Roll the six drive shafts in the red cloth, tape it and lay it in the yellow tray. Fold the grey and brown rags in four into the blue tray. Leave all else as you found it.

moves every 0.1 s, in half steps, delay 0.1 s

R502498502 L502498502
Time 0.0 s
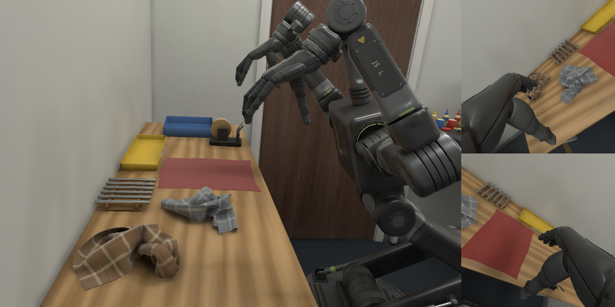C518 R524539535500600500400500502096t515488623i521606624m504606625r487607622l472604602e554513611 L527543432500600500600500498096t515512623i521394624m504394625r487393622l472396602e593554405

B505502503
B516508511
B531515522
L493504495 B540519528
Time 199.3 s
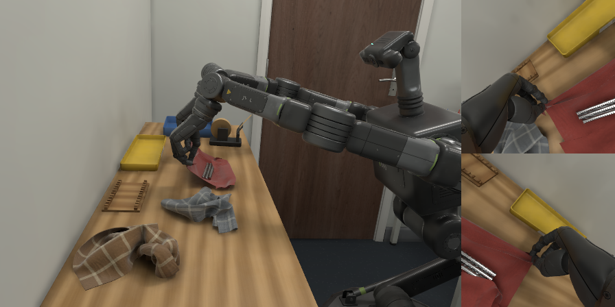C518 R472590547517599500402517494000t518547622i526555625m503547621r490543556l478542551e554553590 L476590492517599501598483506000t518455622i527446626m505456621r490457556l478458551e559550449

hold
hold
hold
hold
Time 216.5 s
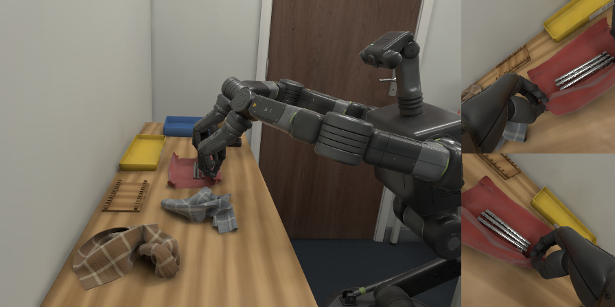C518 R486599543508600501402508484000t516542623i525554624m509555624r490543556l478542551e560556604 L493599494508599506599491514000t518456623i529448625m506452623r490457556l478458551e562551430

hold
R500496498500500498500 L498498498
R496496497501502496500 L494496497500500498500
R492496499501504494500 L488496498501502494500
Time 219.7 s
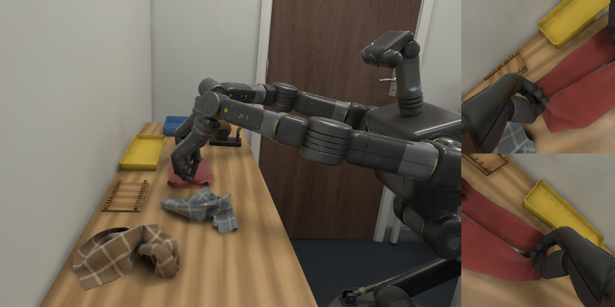C518 R473603542521598502402521493000t516541623i525554624m509555624r490543556l478542551e552557588 L477602493520598506598480505000t518456623i529448625m506452623r490457556l478458551e558557446

hold
R502498498
R502498498 L502498498
hold
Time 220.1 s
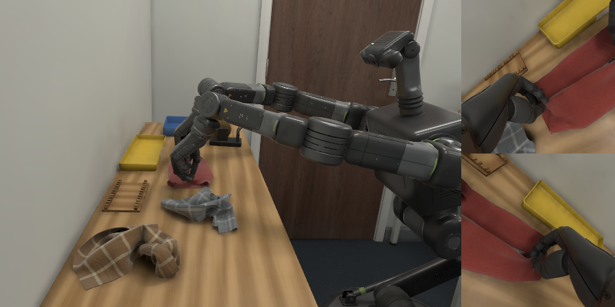C518 R472603542521598501402521493000t516541623i525554624m509555624r490543556l478542551e552557587 L477603493520598506598480505000t518456623i529448625m506452623r490457556l478458551e558557446

hold
hold
hold
hold
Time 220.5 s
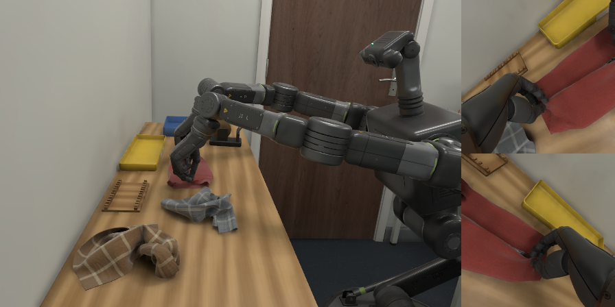C518 R472603542521598501402521493000t516541623i525554624m509555624r490543556l478542551e552557587 L477603493520598506598480505000t518456623i529448625m506452623r490457556l478458551e558557446

hold
Rt503527487i496487495m496487494r499500500 Lt501474486i492513494m498509494
Rt501512495i497496498m497495497r500499502l501498502 Lt499489494i494505497m499499498r500501502l500500502
R500496498t500495500i498507500m498505500r500498505l500499504 L502496498t497508500i496494499m499488501r500502507l501503505
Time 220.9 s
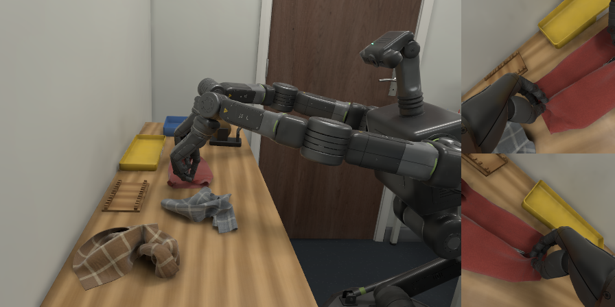C518 R472603542521598501402521493000t516541623i525554625m509555624r490543556l478542551e552557587 L477603493520598506598480505000t518456623i528448625m507452623r490457556l478458551e558557446

Rt500488501i499510501m499509501r500498509l500498505 Lt497515501i498490500m499485502r500502506l501502505
Rt500486502i500511501m499510502l500499504 Lt497518503i499490500m499483504l500501503
Ri500506501m500506501l500500502 Lt498512502i499492501m500491502r500500502l500500502
Rt500497500i500502500r500500502l501500502 Lt500503501i499497501m500498501r500500502l500500502
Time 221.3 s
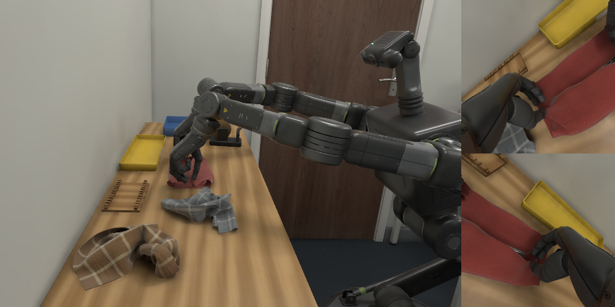C518 R472603542521598501402521493016t515532624i524563625m506563625r490540564l478539556e552557587 L477602493520598506598480505015t515468624i525438625m506437625r490459562l478460556e558557446

Rm500499500 Lt500499500i499500500r500500502
Rt500501500i500499500m500499500l500500502 L502498498r500500502l500500502
Rl500500502 L500498498r500500502
R500496500 L500496498
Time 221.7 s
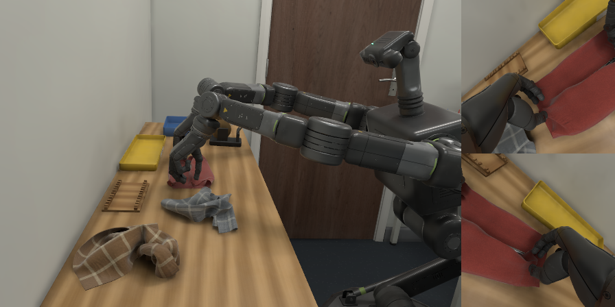C518 R472603542521598502402521493020t515529624i524565625m506564625r490540566l478540558e552557587 L477602493520598506598480505020t515471624i524436625m506435626r490460565l478460559e558557447

R498496500 L500496498
L500496498l501501501
R501496496
hold
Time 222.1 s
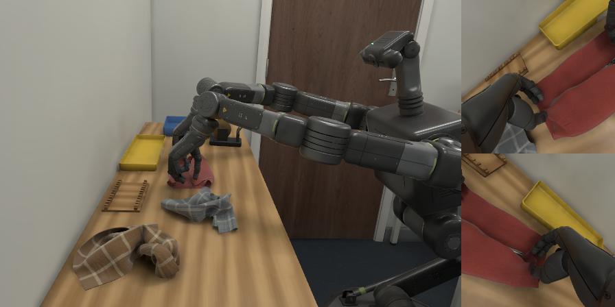C518 R471602542521598502402521493020t515529624i524564625m506564625r490540566l478539559e552557586 L476602493520598506598480505020t515471624i524436625m506435626r490460566l479461560e558557448

hold
hold
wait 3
R500492500500500502500 L500492498500500502500
R498486500501500506500 L498486498499500506500
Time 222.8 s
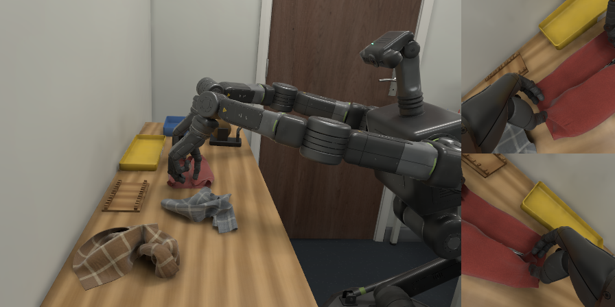C518 R471602542520598501402521493020t515529624i524564625m506564625r490540566l478539559e552557586 L476602493520598506598480505020t515471624i524436625m506435626r490460566l479461560e558557448

R494478499500500510500 L494478499498500510500
R492474501499500514500 L490472498497498516500
R487474502499500518500 L486474499496498520500
R486478501498500524500 L484480497496500522500
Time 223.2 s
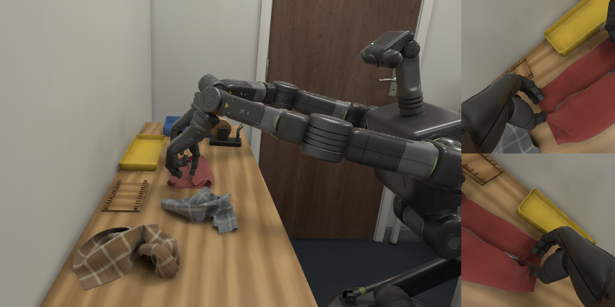C518 R469598542512599501401513493020t515529624i524564625m506564625r490540566l478539559e552556587 L474598493512599505599488506020t515471624i524436625m506435626r490460566l479461560e558555447

R481488503499502528500 L480490498497500526500
R477496504499502530500 L476494500497500530500e500496488
R475498504498502532500 L473498501496500534500
R477500504499500530500 L475498502494500531500
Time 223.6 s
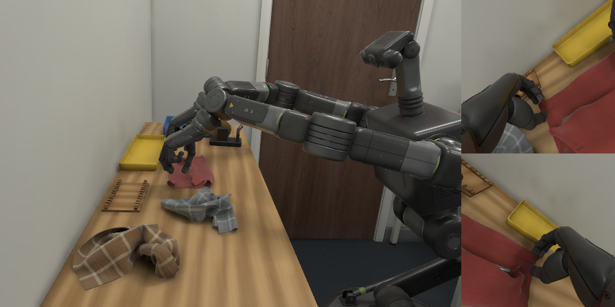C518 R463597543493600500400493493020t515529624i524564625m506564625r490540566l478539559e554556593 L468596493493600501600507506020t515471624i524436625m506435626r490460566l479461560e558554444

R482498501499500526500 L480500500495500526500
R490500500499500518500 L488500500497500518500
R496498499 L496500499
L500498498
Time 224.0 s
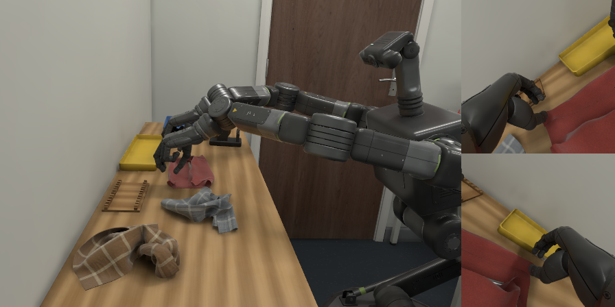C518 R459597544477597499403477494020t515529624i524564625m506564625r490540566l478539559e555558596 L463597493476597498597524506020t515471624i524436625m506435626r490460566l479461560e559554442

R502496498500500502500
hold
hold
R496508499 L500508498502500502500
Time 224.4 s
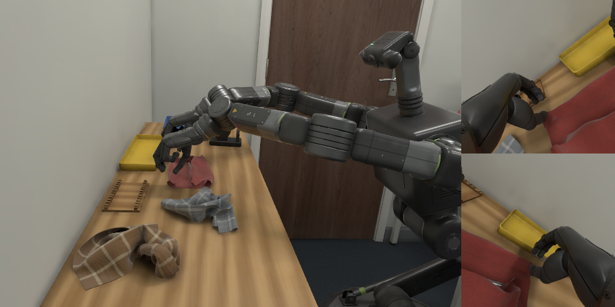C518 R459597544476597498403476494020t515529624i524564625m506564625r490540566l478539559e556559597 L463597493476597498597524506020t515471624i524436625m506435626r490460566l479461560e559554442

R490518500498502500500 L497518495504502503500
R488526500496502499500 L493528493506502501500
R488526498496500499500 L493528495506500501500
R492522497 L496522497
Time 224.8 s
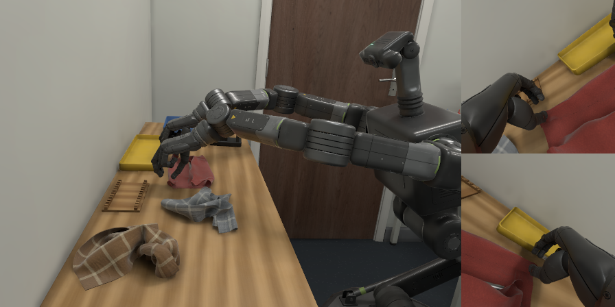C518 R456601544476597497403476495020t515529624i524564625m506564625r490540566l478539559e555561596 L461601492475597501597525506020t515471624i524436625m506435626r490460566l479461560e558556441

R498516498498500500500 L500514498502500500500
R504510499 L505510497
R506510499 L507510497
R510506500 L511506498
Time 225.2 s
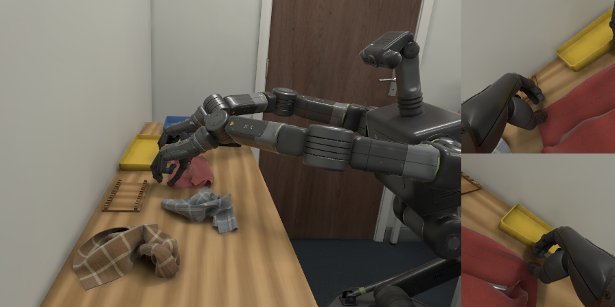C518 R456605544477597495403476495020t515529624i524564625m506564625r490540566l478539559e554563595 L461605492475597502597525506020t515470624i524436625m506435626r490460566l479461560e558559441

R512504500 L516504499
R514502501 L518502499500500498500
R516502499500500498500t500496501 L518502499t500504501e503492494
R518500501t500495501 L520500500500500498500t500505501
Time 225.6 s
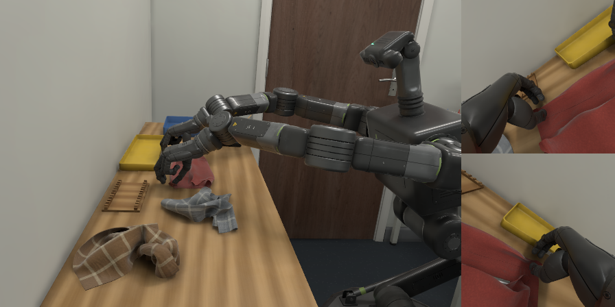C518 R458605544476597495403476495016t515533624i524564625m506564625r490540566l478539559e555563597 L464605492476597502597524506017t515467624i524436625m506435626r490460566l479461560e558559439

R518500499500500498500t499494501 L520500500500500498500t500506501
R516502501501500496500 L518502499501500496500t500506501
R513502498501500492500t499494501 L514502501499500492500
R508504499503500486500 L510504500500500488500t499506501
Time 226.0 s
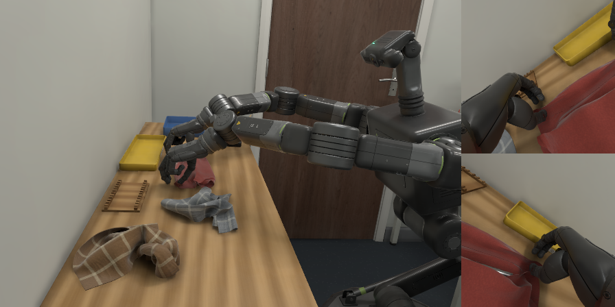C518 R461605544479598495402478495018t515531624i524564625m506564625r490540566l478539559e556562599 L467605493477597503597522506018t515468624i524436625m506435626r490460566l479461560e559557437

R506504499501500482500t499494501 L506504499501500484500t499507501
R504506501502500480500t499494502 L504506499502500480500
R504506501502498480500t500493502 L506506499502502480500t499507502
R504506499501498484500 L506506501501502482500
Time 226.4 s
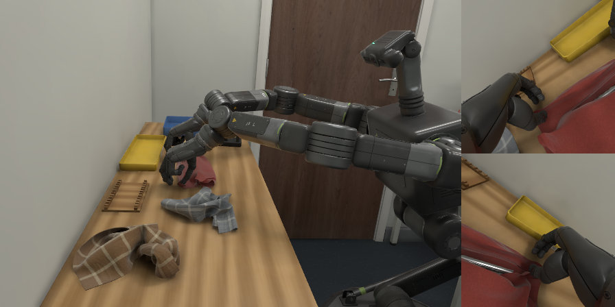C518 R462605544491599496401491495019t515530624i524564625m506564625r490540566l478539559e555561596 L468606493489599504599511506020t515470624i524436625m506435626r490460566l479461560e558557439

R504508499503500486500 L506506499501500486500
R504508499501500492500 L504506499499500492500
R504506499 L504506499
hold
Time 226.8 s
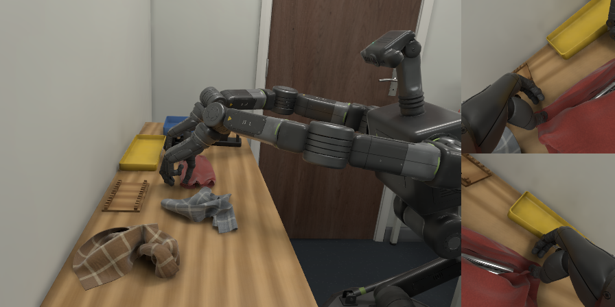C518 R462606544498600496400498494020t515529625i524564625m506564625r490540566l478539559e553561592 L469606493497600504600503506021t515472625i524436625m506435626r490460566l479461560e558558443

Rt499495500
hold
R504502499 L502502498
R504496499502500502500 L504498499500500502500t500504500
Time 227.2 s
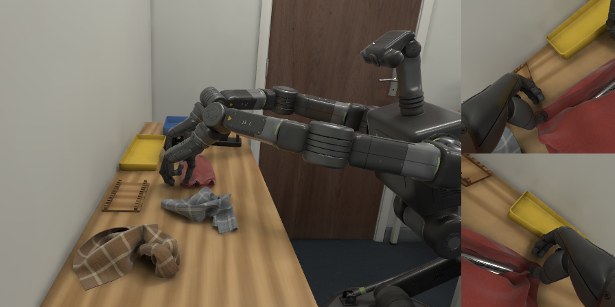C518 R462606544498600496400498494021t515528624i524564625m506564625r490540566l478539559e553561592 L469606493497600504600502506021t515471625i524436625m506435626r490460566l479461560e558558443

R504490501t500497501 L504492499499500504500
R504486501501500504500 L504486499499500504500
R504482501499500504500t500501500 L504484499499500504500t500501500
R504484499499500504500t500504500 L504484499501500504500t500497500
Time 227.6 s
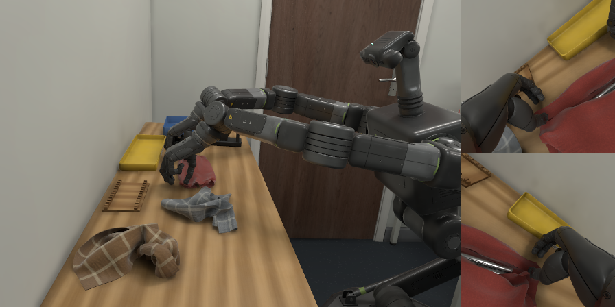C518 R462605544497600497400497494024t515525625i524564625m506564625r490540566l478539559e554560593 L469604493496600503600504506025t515475625i524436625m506435626r490460566l479461560e558557442

Rt500504499 Lt500496499
R503496496
Lt500498500
hold
Rt500497500i500503500m500503500 Lt500503500i500496500m500497499
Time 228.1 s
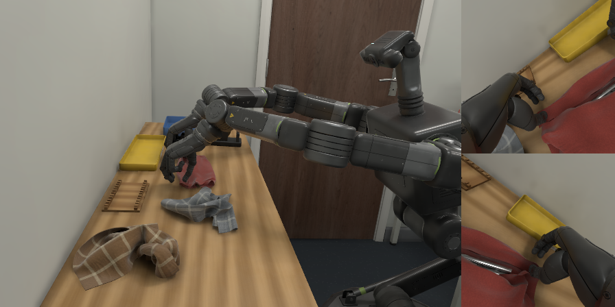C518 R463603544496600497400495494020t515529624i524564625m506564625r490540566l478539559e554560594 L469603493494600504600506506021t515471624i524436625m506435626r490460566l479461560e558557441

R502496498499500504500t500492500i500509500m500509500 L502496498499500504500t500509500i500491500m500491500
R500496498501500506500t500486500i500514500m500514500 L502494498499500506500t500514500i500486500m500486500
R500494500500500510500t500483500i500517500m500517500 L500494498500500510500t500517500i500483500m500483500
R498492500499500514500t500482500i500518500m500518500 L498492498499500514500t500518500i500482500m500482500
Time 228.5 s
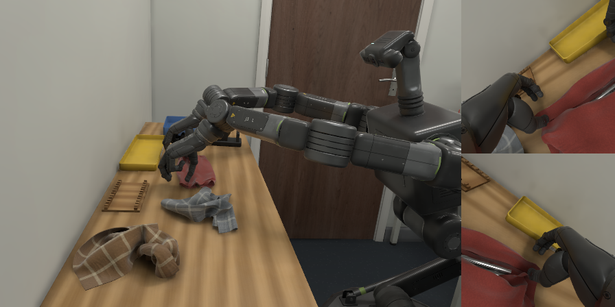C518 R462603544493600497400492494041t515519624i524575626m506575625r490540566l478539559e554560594 L469603493491600503599509506042t515481625i524425625m506425626r490460566l479461560e558556440

R498492502499502514500t500483500i500517500m500517500e504496511 L498492498499498514500t500517500i500484500m500484500e503492494
R498492498499500514500 L500492500499498514500
R500492498499500514500 L500494498499500514500
R500492500499500514500 L500492498499500514500
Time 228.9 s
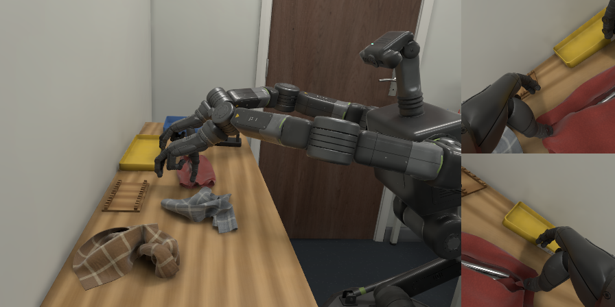C518 R461601544482598496402482495078t515501624i524594626m506594625r490540566l478539559e556559597 L468601493481598503598519506078t515500625i524406625m507407626r490460566l479461560e559554438

R498492500499502514500 L499492496499500514500
R498492498499500514500 L498492498499500514500
R498492498499500516500 L498492498499500514500
R498492500499500516500 L500492500499500514500
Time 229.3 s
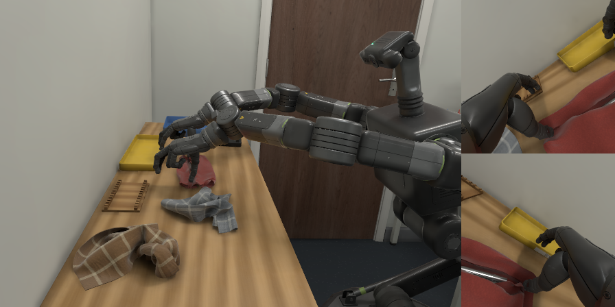C518 R460600544472596496404472495080t515499624i524594626m506594625r490540566l478539559e557560600 L467600493471596502596529506080t515501625i524406625m507406626r490460566l479461560e560554435

R498492500499500514500 L500494498499498514500
R498492500499502514500 L498494498499498514500
R498492498499502514500 L498494498499500514500
R498492498499500514500 L498492498499500516500
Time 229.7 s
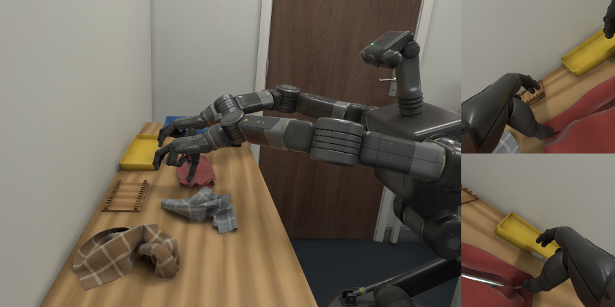C518 R459599544462592495408462496080t515499624i524594626m506594625r490540566l478539559e558561602 L466599493461592501592539507080t515501625i524406625m507406626r490460566l479461560e560554434

R500492498499500514500 L500492498499500514500
R500492500499500514500 L500492498499500514500e500502498
R500494498500500512500 L500494498500500512500e497502504
R500494498501500508500 L498494498500500510500
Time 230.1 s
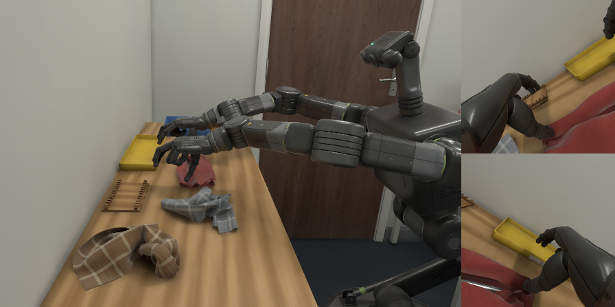C518 R458597544453588495412453496080t515499624i524594626m506594625r490540566l478539559e559563604 L465597493452588500588548506080t515501625i524406625m507406626r490460566l479461560e560555433

R500496498
R500496498500500502500 L502498498
hold
hold
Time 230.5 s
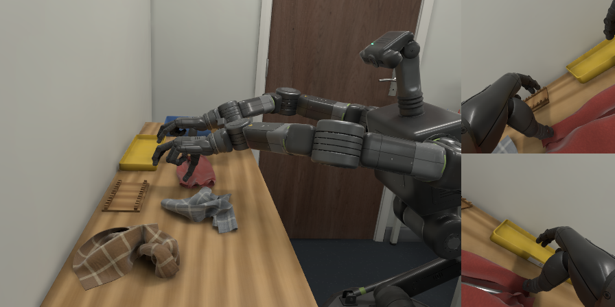C518 R457597544451587495413450497080t515499624i524594626m506594625r490540566l478539559e559564604 L464597493449586501586551506080t515501625i524406625m507406626r490460566l479461560e560555432

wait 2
R502502498 L502502498
R502506500 L502506498
R502510498 L502510498
R502512498 L500512498
